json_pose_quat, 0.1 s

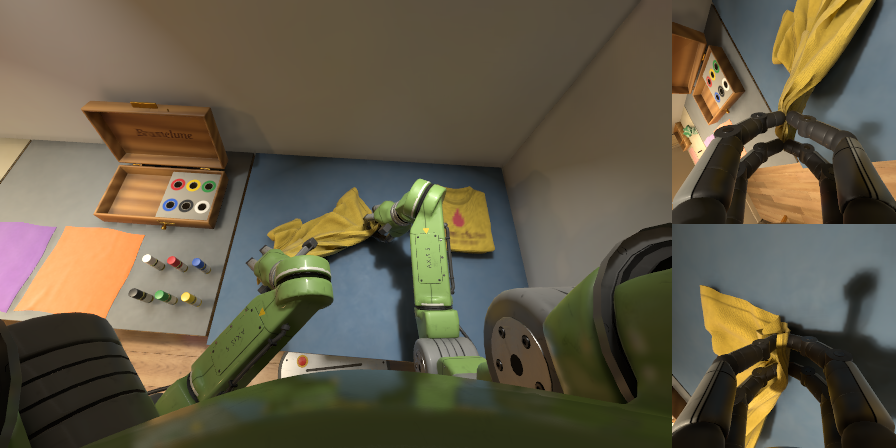R 446 -157 43, 25 24 -94, -68 -64 -35, 1, tips 19 -9 146, 18 8 146, -18 9 146, -18 -10 146. L 312 125 166, 41 38 -83, -61 -56 -56, 0, tips 19 9 145, 18 -6 143, -18 -7 144, -18 7 144. Base. Head -6 63. Camera 94 -6 783, 45 -5 -89, -10 -100 0
{"right": {"position": [0.446, -0.157, 0.043], "rotation": [0.162, -0.904, 0.390, -0.071], "gripper": 0.001, "thumb": [0.019, -0.009, 0.146], "index": [0.018, 0.008, 0.146], "middle": [-0.018, 0.009, 0.146], "ring": [-0.018, -0.010, 0.146]}, "left": {"position": [0.312, 0.125, 0.166], "rotation": [0.270, -0.876, 0.383, -0.117], "gripper": 0.000, "thumb": [0.019, 0.009, 0.145], "index": [0.018, -0.006, 0.143], "middle": [-0.018, -0.007, 0.144], "ring": [-0.018, 0.007, 0.144]}, "base": [0.000, 0.000, 0.000], "head": [-0.100, 1.099]}

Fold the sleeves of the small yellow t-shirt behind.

{"right": {"position": [0.433, -0.166, 0.037], "rotation": [0.157, -0.904, 0.391, -0.069], "gripper": 0.000, "index": [0.018, 0.006, 0.145], "middle": [-0.018, 0.006, 0.145], "ring": [-0.018, -0.007, 0.145]}, "left": {"position": [0.311, 0.125, 0.166], "thumb": [0.019, -0.012, 0.132], "index": [0.018, 0.023, 0.125], "middle": [-0.018, 0.023, 0.125], "ring": [-0.018, -0.022, 0.125]}}
